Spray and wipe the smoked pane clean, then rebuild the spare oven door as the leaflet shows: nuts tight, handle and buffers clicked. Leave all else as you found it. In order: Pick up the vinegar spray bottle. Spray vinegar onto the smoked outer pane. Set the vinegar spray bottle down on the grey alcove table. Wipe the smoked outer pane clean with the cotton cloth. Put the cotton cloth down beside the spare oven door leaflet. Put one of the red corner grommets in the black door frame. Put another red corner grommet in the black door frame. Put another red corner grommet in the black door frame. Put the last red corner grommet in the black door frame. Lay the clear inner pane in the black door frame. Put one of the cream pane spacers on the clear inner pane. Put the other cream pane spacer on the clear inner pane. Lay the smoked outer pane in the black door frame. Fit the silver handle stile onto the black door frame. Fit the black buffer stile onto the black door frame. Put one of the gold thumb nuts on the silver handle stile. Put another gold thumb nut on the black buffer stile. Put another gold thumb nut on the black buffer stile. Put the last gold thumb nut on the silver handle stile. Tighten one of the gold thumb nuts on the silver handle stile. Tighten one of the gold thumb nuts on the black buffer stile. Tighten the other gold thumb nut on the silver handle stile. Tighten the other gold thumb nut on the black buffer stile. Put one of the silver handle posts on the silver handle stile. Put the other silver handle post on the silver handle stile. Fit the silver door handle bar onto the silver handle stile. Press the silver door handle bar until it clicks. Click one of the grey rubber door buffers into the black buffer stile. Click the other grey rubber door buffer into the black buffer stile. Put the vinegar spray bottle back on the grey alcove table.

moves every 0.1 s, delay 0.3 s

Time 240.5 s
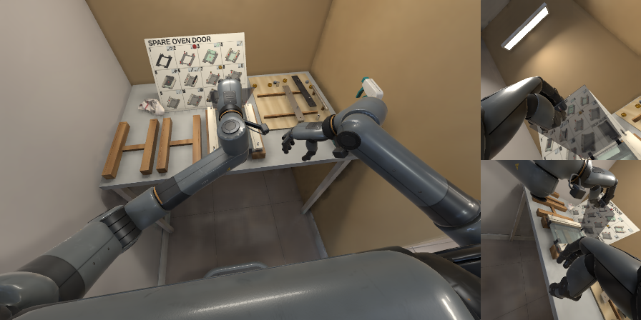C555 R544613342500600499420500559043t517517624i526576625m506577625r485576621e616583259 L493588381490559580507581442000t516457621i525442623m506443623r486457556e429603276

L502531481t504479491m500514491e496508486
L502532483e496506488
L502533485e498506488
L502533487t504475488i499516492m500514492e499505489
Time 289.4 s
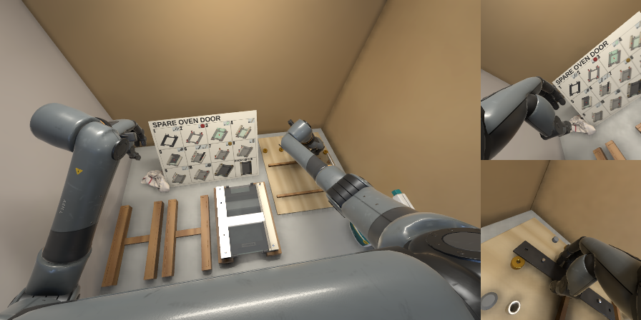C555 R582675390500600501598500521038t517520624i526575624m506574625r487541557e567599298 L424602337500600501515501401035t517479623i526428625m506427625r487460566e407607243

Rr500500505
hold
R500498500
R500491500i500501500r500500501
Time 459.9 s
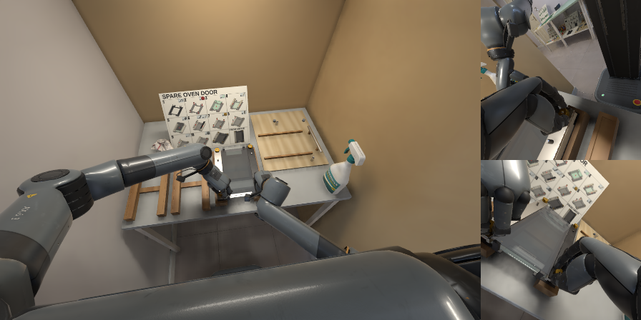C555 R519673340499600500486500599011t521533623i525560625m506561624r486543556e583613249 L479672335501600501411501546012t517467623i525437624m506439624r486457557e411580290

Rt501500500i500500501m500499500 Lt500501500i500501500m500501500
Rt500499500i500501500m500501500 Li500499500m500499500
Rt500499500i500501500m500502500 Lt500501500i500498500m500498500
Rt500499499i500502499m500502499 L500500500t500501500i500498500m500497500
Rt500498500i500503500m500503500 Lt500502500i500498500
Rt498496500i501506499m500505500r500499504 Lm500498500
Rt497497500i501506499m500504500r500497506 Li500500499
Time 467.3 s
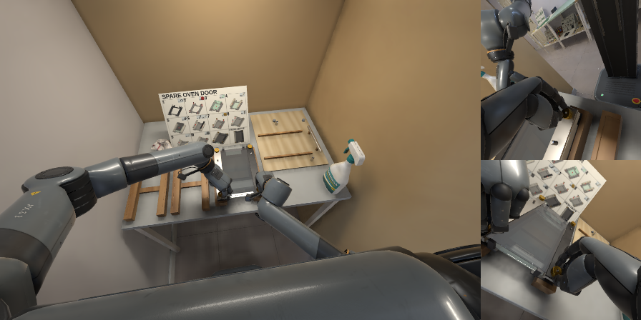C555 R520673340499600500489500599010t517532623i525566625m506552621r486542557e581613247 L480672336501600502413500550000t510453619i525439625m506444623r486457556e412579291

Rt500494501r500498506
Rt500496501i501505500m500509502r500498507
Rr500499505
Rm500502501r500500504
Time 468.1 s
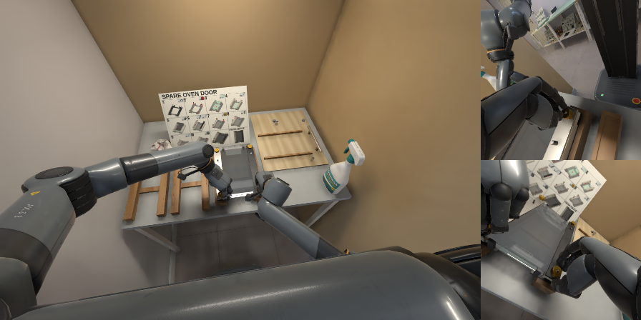C555 R520673340499600500490500599029t517525623i526574625m506567624r487540565e581613247 L480672336501600502413500549000t510453619i525439625m506444623r486457556e412579291

R499457500i500495500
R499450500i499495500
R499449500
R499458500i500498500e502499510
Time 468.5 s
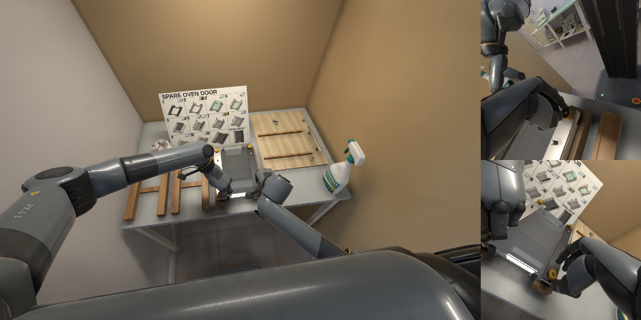C555 R520663339499600500490500599029t517525623i526573625m506568624r487540567e582613247 L480672336501600502413500549000t510453619i525439625m506444623r486457556e412579291

R499470500e502499510
R499483500
hold
hold
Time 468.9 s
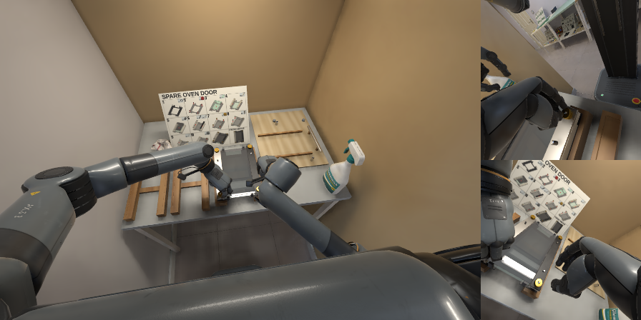C555 R520643339499600500490500599026t517525623i525569625m506568624r487540567e583612250 L480672336501600502413500549000t510453619i525439625m506444623r486457556e412579291

hold
hold
R498500500
R497499500
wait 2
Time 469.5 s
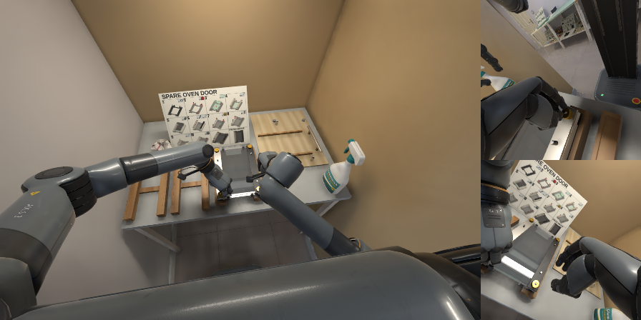C555 R520640339499600500489500599026t517525623i525568625m506568624r487540567e583612251 L480672336501600502413500549000t510453619i525439625m506444623r486457556e412579291

L499500500500500500500
hold
hold
Lt507481490i499512495m500514493
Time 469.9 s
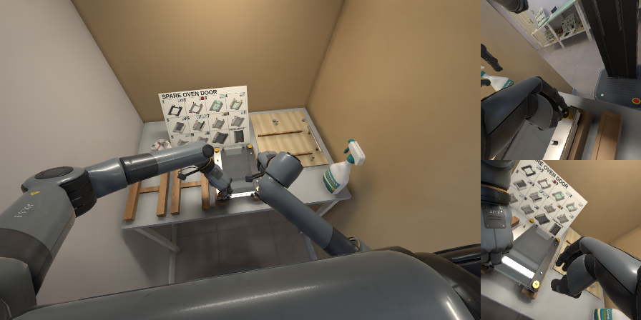C555 R520640339499600500489500599026t517525623i525568625m506568624r487540567e583612251 L480672336501600502413500550000t510453619i525439625m506444623r486457556e412579291

Lt508480490m500515493r500500501
Lt508480489
Lt506488494i500506497m500510495r500501502
Lt503507501i501495500m500499498r500502506
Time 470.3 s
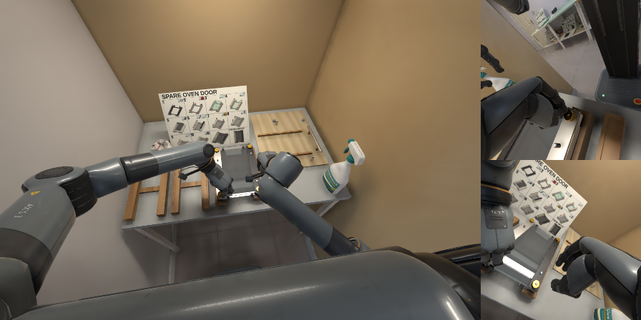C555 R520640339499600500489500599026t517525623i525568625m506568624r487540567e583612251 L481671336502600502413501550000t513450619i524448623m506443624r486457557e412579291

Lt504522504i501486501m500491500r500501506
Lt504526505i501485502m500490501r500501506
Lt505529506r500501505
Lt503530506
Lt505525503m500499500
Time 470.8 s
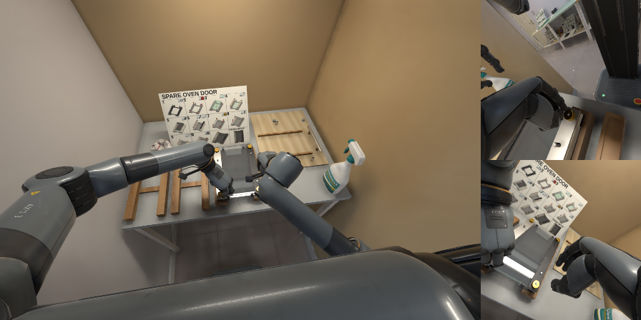C555 R519640339499600500489500599026t517525623i525568625m506568624r487540567e583612251 L482671336503600502413501550003t514455618i525436624m506436624r487459563e412579291

Lt502506501r500500501
Lt500494500
L501499500t498490499
R502500500 L500493500500500501500t498492499
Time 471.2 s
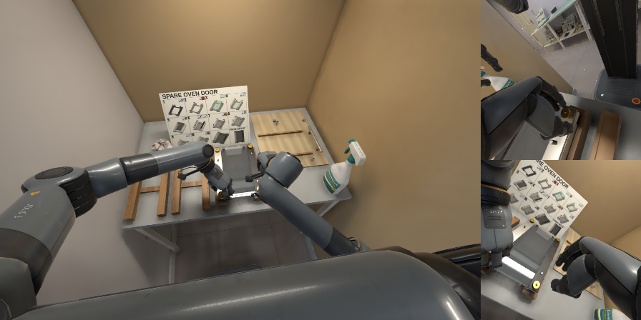C555 R520640339499600500489500599026t517525623i525568625m506568624r487540567e584612251 L480672336502600502413501550037t518485624i525432625m506432625r487460566e413579291

L497484499
L496470499t500498500
L498456500
R499500500 L499450500499499500500e482473502
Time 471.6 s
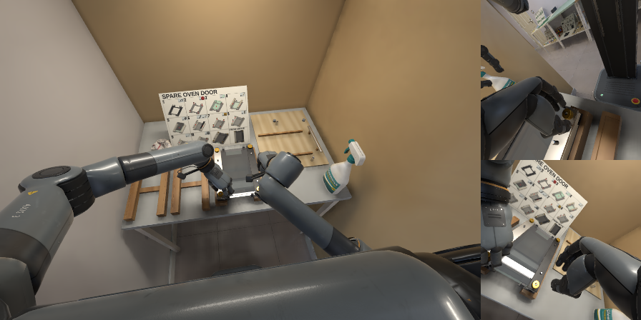C555 R520640339499600500489500599026t517525623i525568625m506568624r487540567e583612251 L479668335501600502413500550027t517475623i525432625m506432625r487460567e410577291

L500451499e485473502
R500500500 L501460500499500500500
L500473500
L499487500
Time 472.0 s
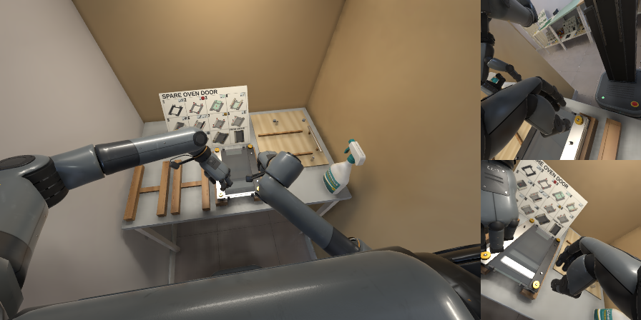C555 R520640340499600500489500599026t517525623i525568625m506568624r487540567e584612251 L479648335501600502413500549026t517475624i525432625m506432625r487460567e402566291

L500496500
hold
hold
hold
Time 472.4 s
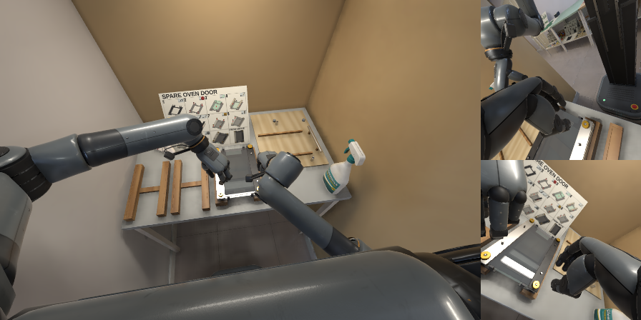C555 R520640339499600500489500599026t517525623i525568625m506568624r487540567e584612251 L479640335501600501413500549026t517475624i525432625m506432625r487460567e400563290

hold
L500501500
hold
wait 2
L501500499e499505497
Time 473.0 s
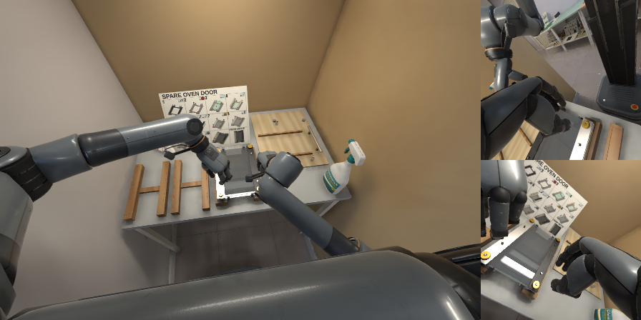C555 R520640339499600500489500599026t517525623i525568625m506568624r487540567e584612251 L479641335501600501413500549026t517475624i525432625m506432625r487460567e401564291

Le500522491
L501500500e503536485
L500500500e506540482
Le510539482
Le515539482
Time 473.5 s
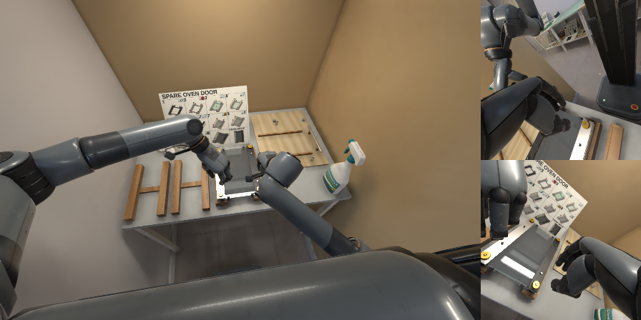C555 R520640339499600500489500599026t517525623i525568625m506568624r487540567e583612251 L479641335501600501413500549026t517475624i525432625m506432625r487460567e401572287

L501500500e519538482
Le524536483
Le528534483
L501500500501501501500e532531484
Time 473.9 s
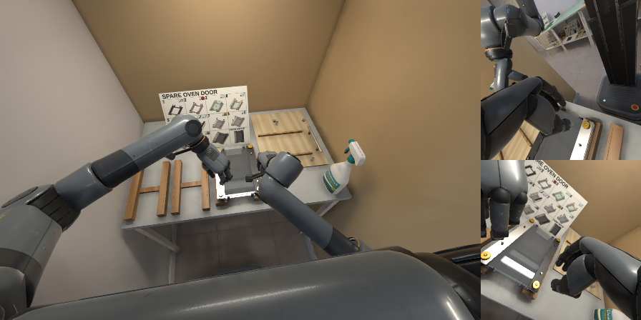C555 R520640339499600500489500599026t517525623i525568625m506568624r487540567e584612251 L479641335501600501413501549026t517475624i525432625m506432625r487460567e407589279

Le536528485
Le539524486
L501499500500500500500e536517489
Le520508495
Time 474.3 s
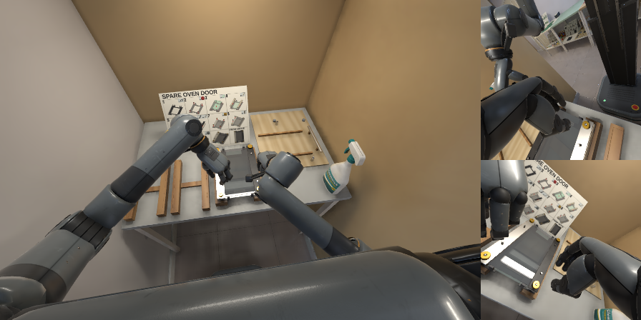C555 R520640339499600500489500599026t517525623i525568625m506568624r487540567e584612251 L479641335501600501413500549026t517475624i525432625m506432625r487460567e421603272

hold
L500500501
hold
L500500500
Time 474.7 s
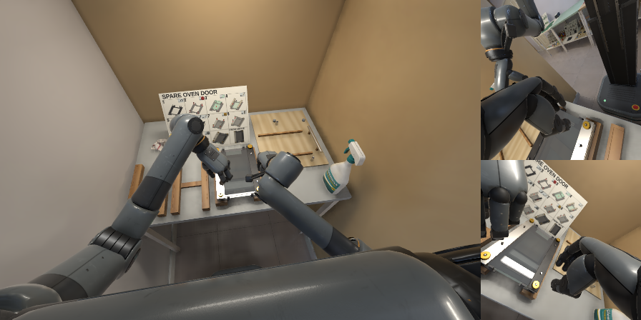C555 R520640339499600500489500599026t517525623i525568625m506568624r487540567e583612251 L479641335501600501413501549026t517475624i525432625m506432625r487460567e430608269

B504500500
B515500500
B530500500
B543500500
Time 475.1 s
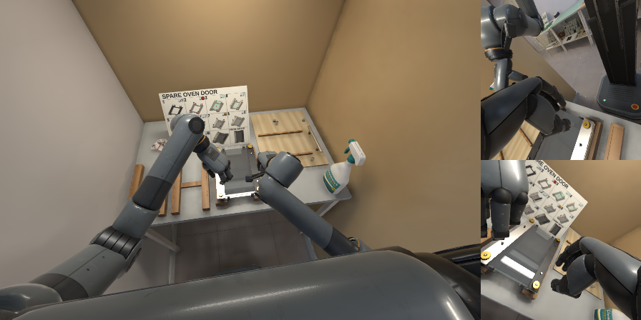C555 R520640339499600500489500599026t517525623i525568625m506568624r487540567e584612252 L479641335501600501413500549026t517475624i525432625m506432625r487460567e430608269

B552500500
B557500500
B557500500
B553500500
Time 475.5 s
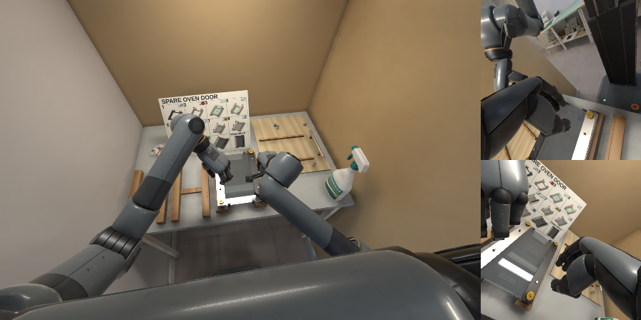C555 R520640340499600500489500599026t517525623i525568625m506568624r487540567e583612255 L479640336501600502413500549026t517475624i525432625m506432625r487460567e429608273

B545500500
B533500500
B518500500
hold
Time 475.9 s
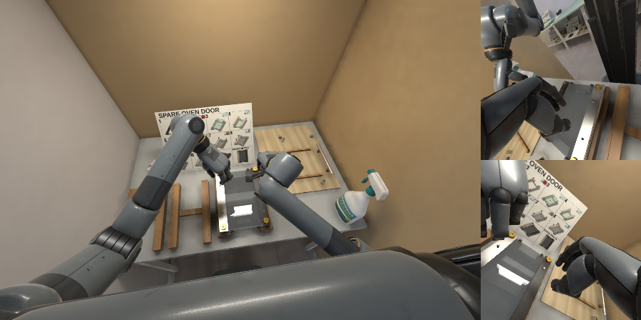C555 R520640339499600500489500599026t517525623i525568625m506568624r487540567e583612253 L479641335501600501413500549026t517475624i525432625m506432625r487460567e430607270

hold
hold
hold
hold
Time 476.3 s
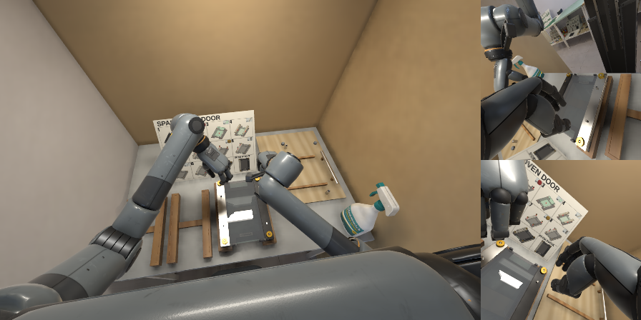C555 R520641339499600499489501599026t517525623i525568625m506568624r487540567e584612250 L479641335501600501413501549026t517475624i525432625m506432625r487460567e430607268

hold
hold
hold
hold
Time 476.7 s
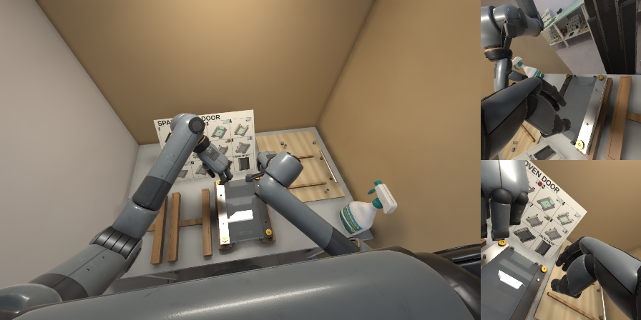C555 R520640339499600500489500599026t517525623i525568625m506568624r487540567e584612251 L479641335501600501413500549026t517475624i525432625m506432625r487460567e430608268

R500504500e500504500 L500504500e500504500
R500511501e500511500 L500511501e500511500
R500518501e500518500 L500518501e500518500
R500524500e500521499 L500524500e500521499
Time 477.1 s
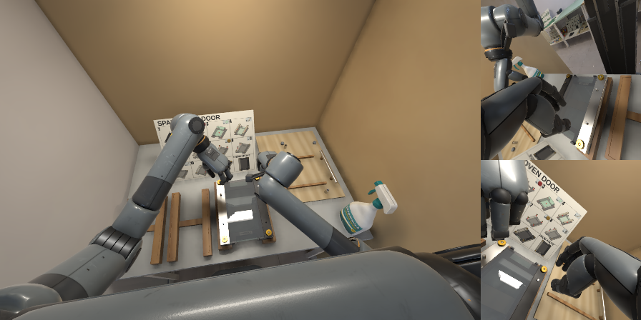C555 R520640340499600500489500599026t517525623i525568625m506568624r487540567e583613252 L479641335501600501413500549026t517475624i525432625m506432625r487460567e430608269

R500526499e500521498 L500526499e500521499
R500523499e500520499 L500523499e500520500
R500520500e500520500 L500521500e500520500
R500518501e500520501 L500519500e500520500
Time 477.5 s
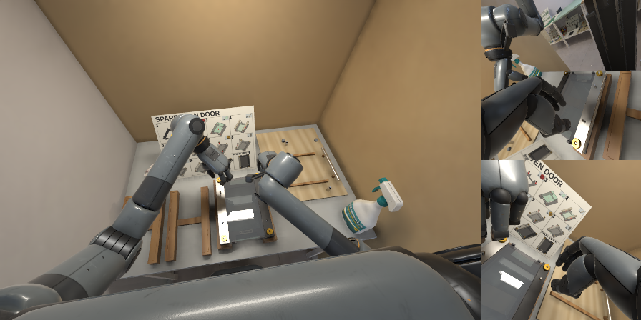C555 R520642339499600500489500599026t517525623i525568625m506568624r487540567e584614250 L479642335501600501413500549026t517475624i525432625m506432625r487460567e430609268

R500519501e500520500 L500519500e500520500
R500519500e500520500 L500518500e500520500
R500518499e500520500 L500517500e500520501
R500512499e500519502 L500513500e500519501
